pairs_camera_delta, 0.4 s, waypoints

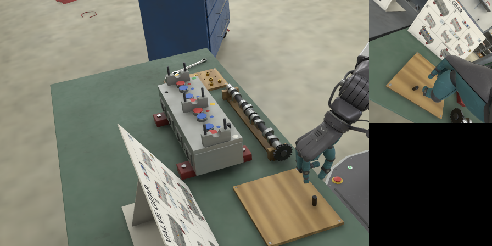R 318 132 1144, 11 83 55, -95 24 -18, 10, tips 15 28 122, 15 68 123, 6 36 87, -9 31 78, -18 32 70. Base. Camera 850, -12 -83 -55

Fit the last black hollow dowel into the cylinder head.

position x=+10 y=+54 z=+34 rotation rx=+0.0 ry=-0.1 rz=-0.8 grip=+1 thumb thumb_x=+0 thumb_y=+0 thumb_z=+0 index index_x=+1 index_y=+0 index_z=+0 middle middle_x=+0 middle_y=+0 middle_z=+0 ring ring_x=+0 ring_y=+0 ring_z=-1 little little_x=+0 little_y=+0 little_z=+0
